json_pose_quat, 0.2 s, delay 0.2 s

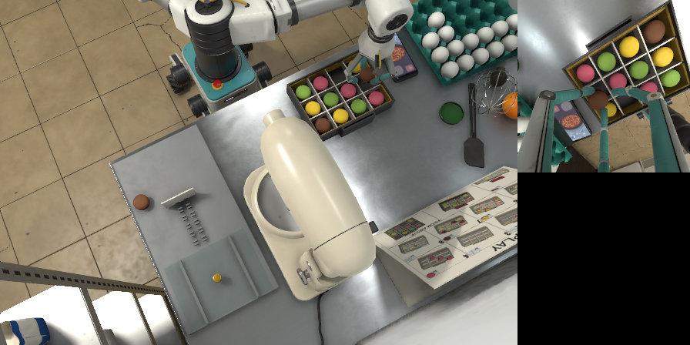R 565 227 78, 0 0 -100, -88 -47 0, 41, tips 0 -28 199, 20 12 198, -26 16 200. Base. Camera 966 -275 1189, -26 11 -96, 48 87 -3
{"arm": {"position": [0.565, 0.227, 0.078], "rotation": [0.001, -0.858, 0.513, 0.001], "gripper": 0.041, "thumb": [0.000, -0.028, 0.199], "index": [0.020, 0.012, 0.198], "middle": [-0.026, 0.016, 0.200]}, "base": [0.000, 0.000, 0.000]}

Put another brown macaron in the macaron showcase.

{"arm": {"position": [0.567, 0.226, 0.056], "gripper": 0.027, "thumb": [0.000, -0.024, 0.198], "middle": [-0.021, 0.011, 0.198]}}
